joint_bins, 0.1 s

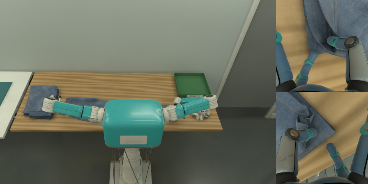R joints 58 95 -91 140 -112 59 63, 252 -379 26, -1 0 -100, -100 0 1, 30, tips 0 -22 123, 93 0 111, 0 21 123, -96 0 108. L joints 29 105 -71 89 -40 41 -82, 332 608 35, 26 -27 -93, 63 -68 38, 30, tips 0 22 123, 95 0 109, 0 -22 123, -96 0 109. Torso joints 454. Base. Camera -1010 53 1643, 70 -5 -71, -3 -100 4

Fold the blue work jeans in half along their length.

127 129 128 129 127 128 129 60 128 128 128 128 128 128 128 128 128 128 128 128 127 128 128 127 130 128 125 60 128 128 128 128 128 128 128 128 128 128 128 128 128 128 128 128
